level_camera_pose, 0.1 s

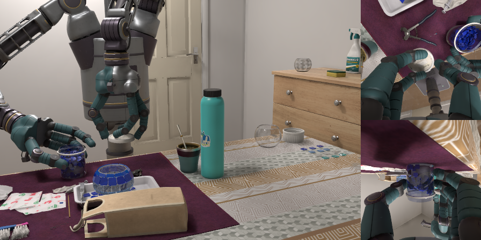R -378 410 1219, 84 41 -34, 38 0 93, 77, tips 0 -55 232, 37 49 235, 0 50 235, -37 80 235. L -215 337 1277, 0 100 0, -100 0 6, 88, tips 0 58 232, 37 7 220, 0 -59 235, -37 7 220. Camera 473, 0 23 97, 100 2 0
R406602555584541466538500593077t500500500i500500500m500500500r500500500 L446584569500600500400500506088t500500500i500500500m500500500r500500500

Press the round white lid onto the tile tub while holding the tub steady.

R405602555584541466538500593062t500511498i500491498m500490498 L435580564500600500400500497073t500498499m500502500
